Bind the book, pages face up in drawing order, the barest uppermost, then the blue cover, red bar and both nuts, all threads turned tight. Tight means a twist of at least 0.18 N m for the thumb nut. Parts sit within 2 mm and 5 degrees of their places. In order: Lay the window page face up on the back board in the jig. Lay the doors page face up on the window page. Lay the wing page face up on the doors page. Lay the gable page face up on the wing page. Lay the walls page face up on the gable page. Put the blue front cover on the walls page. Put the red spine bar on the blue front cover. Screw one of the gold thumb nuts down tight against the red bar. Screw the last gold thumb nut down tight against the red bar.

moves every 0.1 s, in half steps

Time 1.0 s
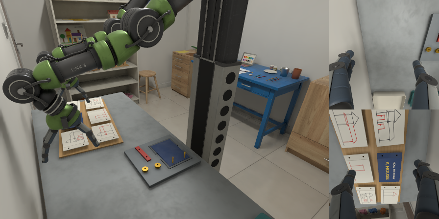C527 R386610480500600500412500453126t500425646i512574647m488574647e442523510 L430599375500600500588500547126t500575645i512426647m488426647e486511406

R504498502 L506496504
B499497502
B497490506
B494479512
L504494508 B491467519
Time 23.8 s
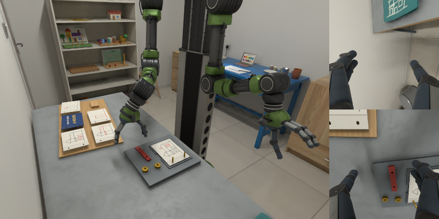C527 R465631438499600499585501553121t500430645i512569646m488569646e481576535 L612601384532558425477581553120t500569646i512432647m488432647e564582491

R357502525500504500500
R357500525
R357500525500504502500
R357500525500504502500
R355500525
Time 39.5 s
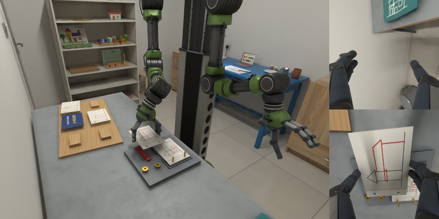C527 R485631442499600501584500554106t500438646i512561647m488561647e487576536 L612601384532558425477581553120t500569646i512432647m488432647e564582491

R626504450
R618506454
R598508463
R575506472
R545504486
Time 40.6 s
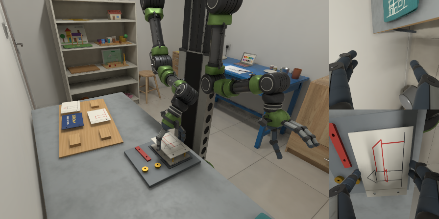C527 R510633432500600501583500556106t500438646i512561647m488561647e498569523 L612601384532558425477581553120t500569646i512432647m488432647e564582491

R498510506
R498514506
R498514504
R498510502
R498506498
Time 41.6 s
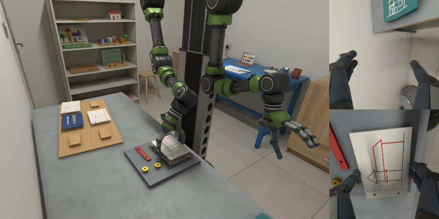C527 R510637432500600501583500556106t500438646i512561647m488561647e498568523 L612601384532558425477581553120t500569646i512432647m488432647e564582491

R498504504
R498502502
hold
hold
hold
R500506502
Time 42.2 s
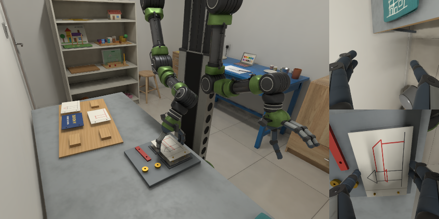C527 R510637432500600501583500556106t500438646i512561647m488561647e498568522 L612601384532558425477581553120t500569646i512432647m488432647e564582491

R500514502
R500520502
R500520502
R500518502
R500512502
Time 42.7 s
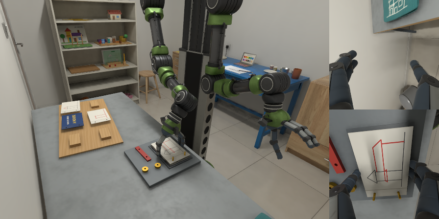C527 R510641432500600501583500556106t500438646i512561647m488561647e498568522 L612601384532558425477581553120t500569646i512432647m488432647e564582491

R498508504
Rt500506501i500495501m500494501
Rt500502500i500498500m500498500
Rt500499500i500501500m500501500
R500500502t500498500i500502500m500502500
Rt500497500i500503500m500503500
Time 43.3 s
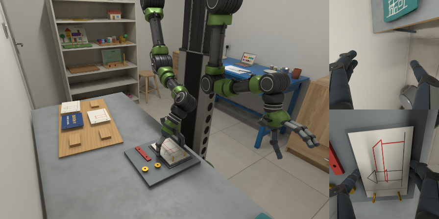C527 R510642432500600501583500556108t500437645i512562647m488562646e498568522 L612601384532558425477581553120t500569646i512432647m488432647e564582491

Rt500497500i500503500m500503500
Ri500502500
Rt500498500
R500494502
R500478502
R494460506t500497500i500503500m500503500
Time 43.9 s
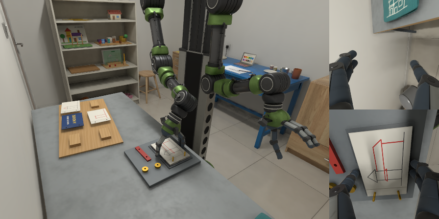C527 R510641432500600501583500556116t500433645i512566647m488566646e498568522 L612601384532558425477581553120t500569646i512432647m488432647e564582491

R471444517
R440440535
R408454552500502500500
R387472561500504500500
R377488568500506500500
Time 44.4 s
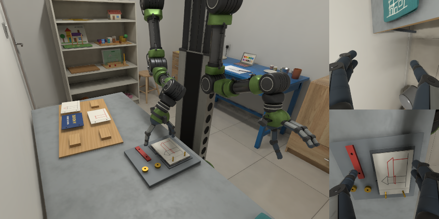C527 R496632439500600500584500555122t500430645i512569646m488569646e492574532 L612601384532558425477581553120t500569646i512432647m488432647e564582491

R373496570500506500500
R373500570500506502500
R373502570500506502500
R373502570500506502500
R373500570500506500500
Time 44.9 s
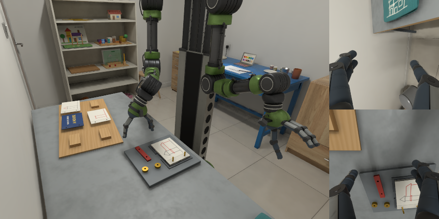C527 R470632453500600500586500551122t500430645i512569646m488569646e483579547 L612601384532558425477581553120t500569646i512432647m488432647e564582491

R371500570500506500500
R373500570500506500500
R373500570500506502500
R373500570500506502500
R373500568498506502500
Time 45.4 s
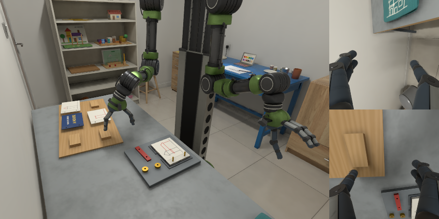C527 R444632466500600501588499548122t500430645i512569646m488569646e480581558 L612601384532558425477581553120t500569646i512432647m488432647e564582491

R373502570500506502500
R373500568500506502500
R373502570500506502500
R373500570500506500500
R373500570500506500500
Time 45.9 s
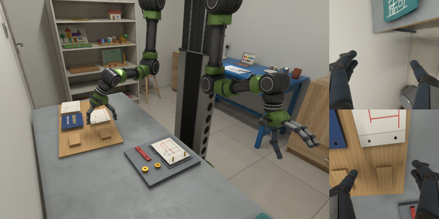C527 R418632480501600500590499544122t500430645i512569646m488569646e478582562 L612601384532558425477581553120t500569646i512432647m488432647e564582491

R371500570500506502500
R371500570500506502500
R373500570500506502500
R373500568500506502500
R379500566500506502500
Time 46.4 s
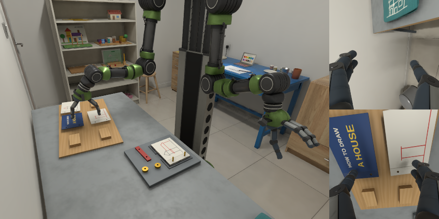C527 R392633493500600500591499540122t500430645i512569646m488569646e472581559 L612601384532558425477581553120t500569646i512432647m488432647e564582491

R387500561500506502500
R406500552
R428500541500504500500
R457498526
hold
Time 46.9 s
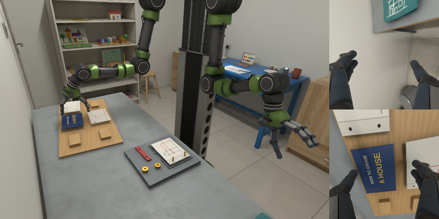C527 R376633502501600500593499538122t500430645i512569646m488569646e464579557 L612601384532558425477581553120t500569646i512432647m488432647e564582491

R494498504
R498498502500500502500
hold
hold
B499496500
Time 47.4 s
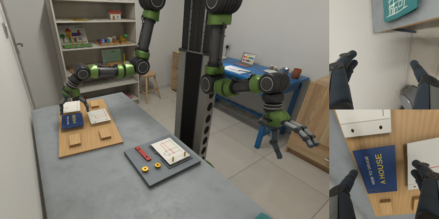C527 R375633502500600500593500538122t500430645i512569646m488569646e463579557 L612601384532558425477581553120t500569646i512432647m488432647e564582491

B497486500
B493470500
B489456500
B487446501
B486442501
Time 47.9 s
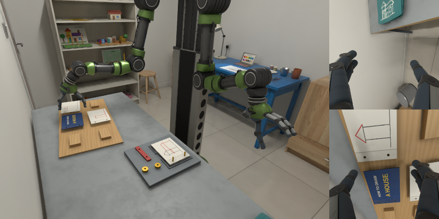C527 R364633519500600500593500538122t500430645i512569646m488569646e454579571 L601601401532558425477581553120t500569646i512432647m488432647e555582505

B487443500
R504498496 B488451500
B491464500
B495479500
hold
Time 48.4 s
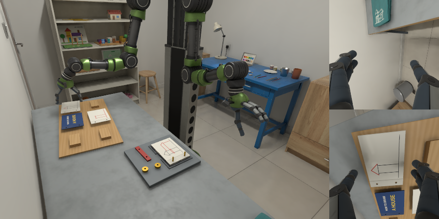C527 R352633536500600500593500538122t500430645i512569646m488569646e441579590 L589600418532558425477582553120t500569646i512432647m488432647e543582524

hold
hold
hold
hold
hold
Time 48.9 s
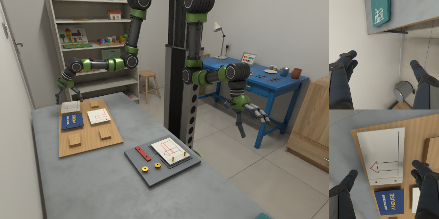C527 R353633535500600500593500538122t500430645i512569646m488569646e441579589 L590601417532558425477581553120t500569646i512432647m488432647e543582524

hold
hold
hold
R502512500
R500528502
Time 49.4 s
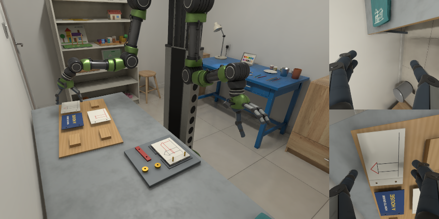C527 R353634535500600500593500538122t500430645i512569646m488569646e441579590 L590601417532558425477581553120t500569646i512432647m488432647e542582524

R500540504500498500500
R500544504
R500538504
R500530502
hold
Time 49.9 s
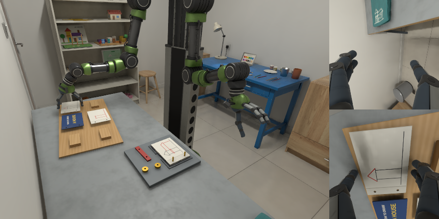C527 R353641535500600500592500539122t500430645i512569646m488569646e441579590 L590601417532558425477581553120t500569646i512432647m488432647e542582524

hold
R502502502
Rt500505500i500495500m500495500
Rt500512500i500488500m500487500
Rt500512500i500488500
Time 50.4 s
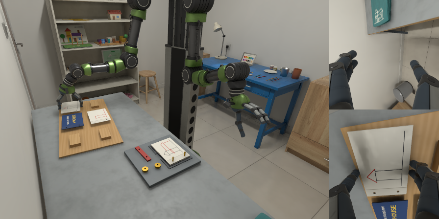C527 R353642535500600500592500539107t500437645i512562647m488561646e441579590 L590601417532558425477581553120t500569646i512432647m488432647e542582524

Rt500503501i500498501m500497501
Rt500505502i500498502m500497502
Rt500508502i500495502m500494502
hold
Rt500508501
Ri500494500m500493501
hold
Ri500494501
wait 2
R500482502
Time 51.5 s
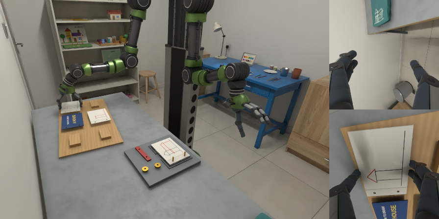C527 R353642535500600500592500539106t500438646i512561647m488561647e441579590 L590601417532558425477581553120t500569646i512432647m488432647e542582524

R504464500
R523446489
R551440476
R584450458500498500500
R608466445500496500500
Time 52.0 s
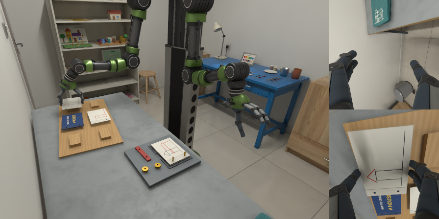C527 R357634533500600500592500539106t500438646i512561647m488561647e445580591 L590601417532558425477581553120t500569646i512432647m488432647e542582524

R623482438500494500500
R627492436500492498500
R629498434
R629498434500494498500
R629500434500494500500
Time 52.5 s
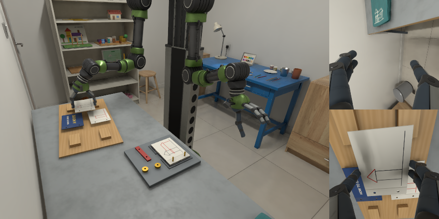C527 R385631519500600501590500543106t500438646i512561647m488561647e454582594 L590601417532558425477581553120t500569646i512432647m488432647e542582524

R629498434500492500500
R629500434
R629500434500492498500
R629500434
R629500434498492498500
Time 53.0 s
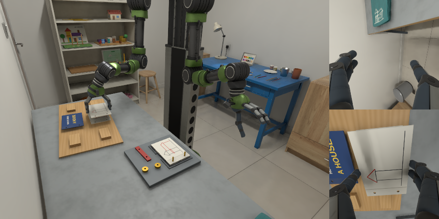C527 R411631505499600501588500547106t500438646i512561647m488561647e457582593 L590601417532558425477581553120t500569646i512432647m488432647e542582524

R629500434498494498500
R629500436500492498500
R629498434500494498500
R631498436500494498500
R629498434500494500500
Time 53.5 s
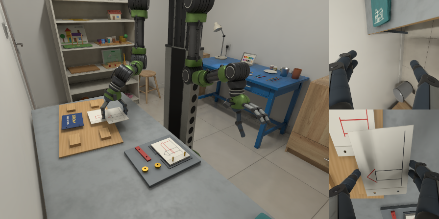C527 R437631491500600501586500551106t500438646i512561647m488561647e459581586 L590601417532558425477581553120t500569646i512432647m488432647e542582524

R629498436500494500500
R629498434500492500500
R629498436498492498500
R629500434
R629502436500494498500
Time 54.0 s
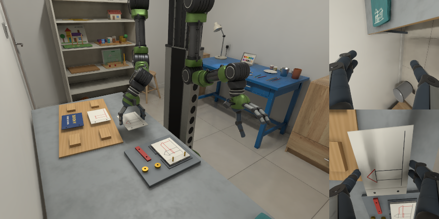C527 R463632478499600501584500555106t500438646i512561647m488561647e465577572 L590601417532558425477581553120t500569646i512432647m488432647e542582524

R625504438
R617506442
R596508451
R572506465
R543504480
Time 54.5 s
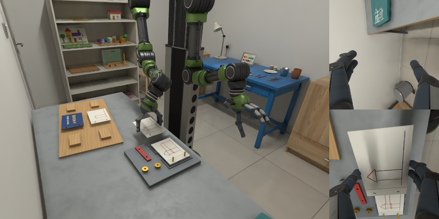C527 R485633466499600501583500556106t500438646i512561647m488561647e474570558 L590601417532558425477581553120t500569646i512432647m488432647e542582524

hold
hold
R502498502
hold
hold
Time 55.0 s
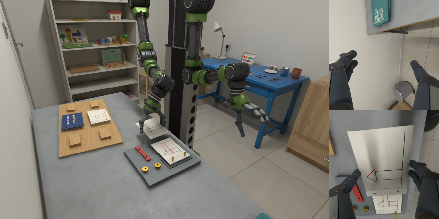C527 R488634465500600501583500556106t500438646i512561647m488561647e476569556 L590601417532558425477581553120t500569646i512432647m488432647e542582524

B501503500
B503512500
B506526500
R502500498 B509539499
B512548499
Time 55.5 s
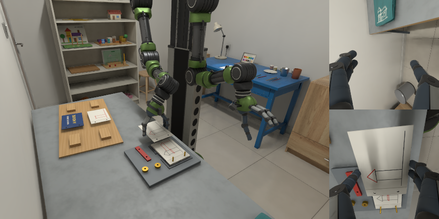C527 R492633458500600500583500556106t500438646i512561647m488561647e481568548 L594600411532557425478582553120t500569646i512432647m488432647e548582516

B513553499
B513553500
B512549500
B510541500
B507530499
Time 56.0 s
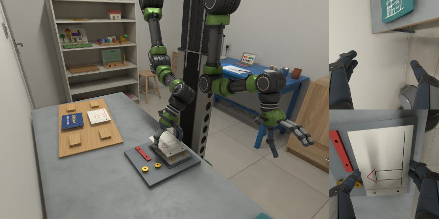C527 R509634433500600501583500556106t500438646i512561647m488561647e495569526 L610602385532558425477581554120t500569646i512432647m488432647e562582494

B503517500
hold
hold
hold
hold
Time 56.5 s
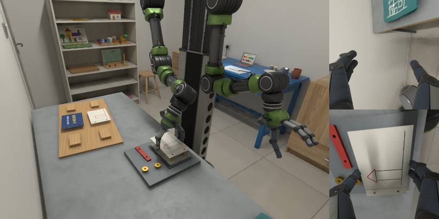C527 R509633432500600501583500556106t500438646i512561647m488561647e498569523 L611601385532558425477582553120t500569646i512432647m488432647e564582491

hold
hold
hold
hold
hold
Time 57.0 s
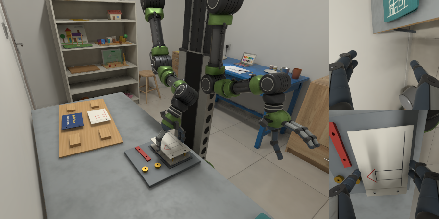C527 R510634431500600501583500556106t500438646i512561647m488561647e498569523 L612601383532558425477581553120t500569646i512432647m488432647e565582491

hold
hold
hold
hold
hold
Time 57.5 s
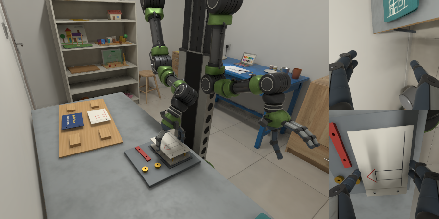C527 R510634431500600501583500556106t500438646i512561647m488561647e498569523 L612601383532558425477581553120t500569646i512432647m488432647e565582491

hold
hold
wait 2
R502504504
R502508504
R502510504
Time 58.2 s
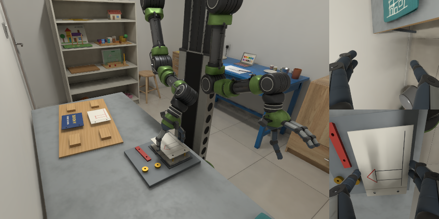C527 R510634431500600501583500556106t500438646i512561647m488561647e498569523 L612601384532558425477581553120t500569646i512432647m488432647e564582491

R500510504
R500508502
R500506500
hold
R502500500
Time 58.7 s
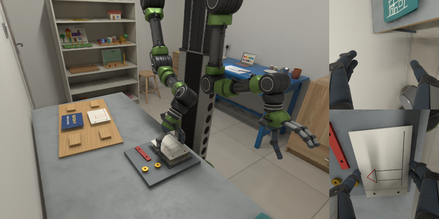C527 R510636431500600501583500556106t500438646i512561647m488561647e498568522 L612601384532558425477581553120t500569646i512432647m488432647e564582491

R504500504
R504500506
R502502504
R498504502
hold
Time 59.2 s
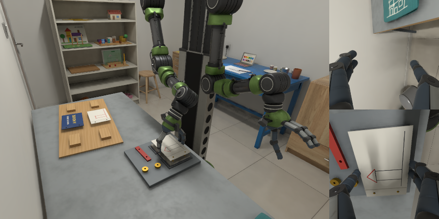C527 R511637432500600501583500556106t500438646i512561647m488561647e498568522 L612601384532558425477581553120t500569646i512432647m488432647e564582491

hold
hold
hold
R500504504
R500512504
R500518504
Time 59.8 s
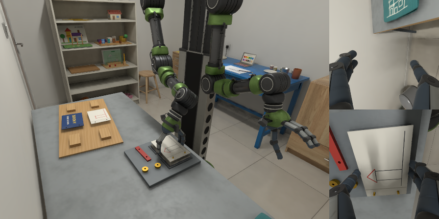C527 R510638432500600501583500556106t500438646i512561647m488561647e498568522 L612601384532558425477581553120t500569646i512432647m488432647e564582491

R500518502
R500516502
R500512502
hold
Rt500506501i500496500m500496500
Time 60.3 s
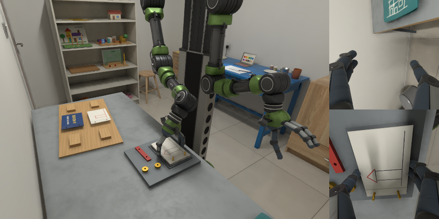C527 R510641431500600501583500556106t500438646i512561647m488561647e498568521 L612601384532558425477581553120t500569646i512432647m488432647e564582491

Rt500502500i500499500m500499500
Rt500499500i500501500m500501500
Rt500498500i500502500m500502500
Rt500497500i500503500m500503500
hold
Rt500498500i500501500
Ri500501500m500501500
R498496502t500499500m500501500
R498478502i500501500
R492460506t500497500i500503500m500503500
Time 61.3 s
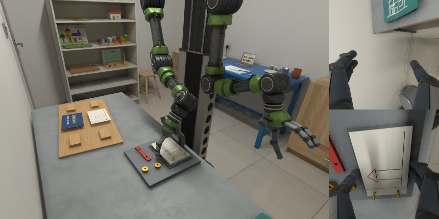C527 R510641432500600501583500556115t500433645i512565647m488565647e498568522 L612601384532558425477581553120t500569646i512432647m488432647e564582491

R471446525m500503500
R442446547500502500500
R413462568i500501500
R396476579500504500500
R388490585
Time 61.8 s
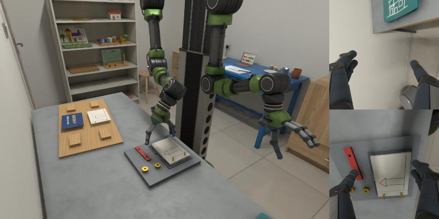C527 R496632442500600501583499555121t500431645i512569647m488569646e492575533 L612601384532558425477581553120t500569646i512432647m488432647e564582491

R386496587500504500500
R386500587500504502500
R384500588500504502500
R384500588500504502500
R384500588500504500500
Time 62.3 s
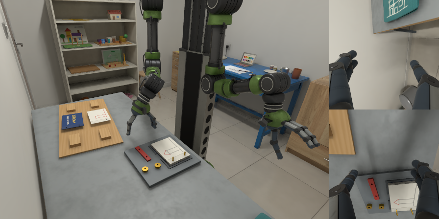C527 R473632459500600501585500553121t500431645i512569647m488569646e484581552 L612601384532558425477581553120t500569646i512432647m488432647e565582491

R386502587500504500500
R386502587500504500500
R386500587500504502500
R386500587500504502500
R384500588500504502500
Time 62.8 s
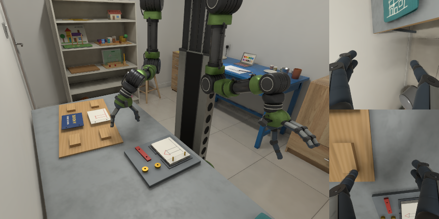C527 R452632474501600501586499551121t500431645i512569647m488569646e482582568 L612601384532558425477581553120t500569646i512432647m488432647e565582491

R386500587500504502500
R386500587500504502500
R386500587500504502500
R384500586500504502500
R386500586500504502500
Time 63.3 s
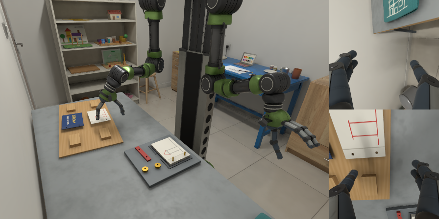C527 R426632493501600500588499548121t500431645i512569647m488569646e486582575 L612601384532558425477581553120t500569646i512432647m488432647e565582491

R390500583500504502500
R398500579
R415500566500504502500
R434500551
R461500532
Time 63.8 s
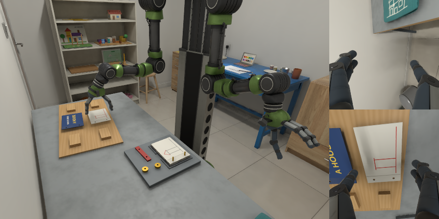C527 R408632506500600500589500546121t500431645i512569647m488569646e487582573 L612601384532558425477581553120t500569646i512432647m488432647e565582491

hold
hold
R500498502
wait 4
R502500502
hold
hold
R500514504
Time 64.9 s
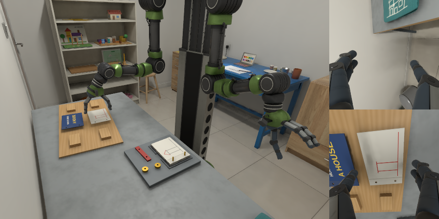C527 R407632507500600501589500546121t500431645i512569647m488569646e487582573 L612601384532558425477581553120t500569646i512432647m488432647e565582491

R498530506498500498500
R496542508
R496546506
R498540504
R500532502
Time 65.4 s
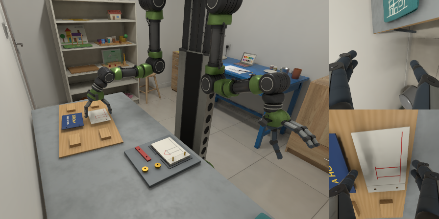C527 R406640508501600500589499546121t500431645i512569647m488569646e487582573 L612601384532558425477581553120t500569646i512432647m488432647e565582491

hold
hold
hold
Rt500505500i500496500m500495500
R500500504t500512500i500488500m500488500
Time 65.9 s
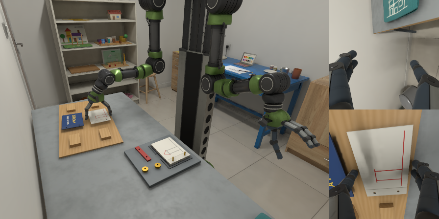C527 R406642508500600500589500546121t500431645i512569647m488568646e487582573 L612601384532558425477581553120t500569646i512432647m488432647e565582491

Rt500512500m500488500
Rt500502500i500499500m500499500
Rt500504502i500499501m500498501
Rt500508503i500496502m500495502
Rt500508502m500493502
Rt500508501i500493501m500492501
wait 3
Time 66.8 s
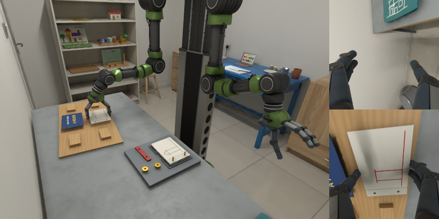C527 R406642508500600500589500546106t500438646i512561647m488561647e487582573 L612601384532558425477581553120t500569646i512432647m488432647e565582491

hold
R502482500
R504464498
R521444485
R545438470
R576448446500498500500
